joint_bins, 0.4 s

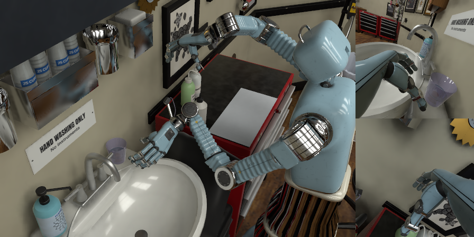R joints 105 48 -54 101 61 -98 70, 598 -14 311, 0 0 -100, 100 0 0, 108, tips 16 23 126, 25 155 127, 7 155 127, -11 156 122, -28 156 103. L joints 43 9 -13 91 -54 -106 127, 629 281 72, 80 21 -56, 26 -97 0, 93, tips 16 -34 127, 25 -144 127, 6 -144 127, -11 -145 122, -28 -147 106. Torso joints 308. Camera 39 1053 988, 37 -69 -62, -87 -49 1

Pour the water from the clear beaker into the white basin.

128 128 128 128 128 128 128 255 128 128 128 128 128 128 128 128 128 128 128 128 128 128 128 130 128 130 121 129 132 132 220 128 128 128 128 128 128 128 128 128 128 128 128 128 128 128 128
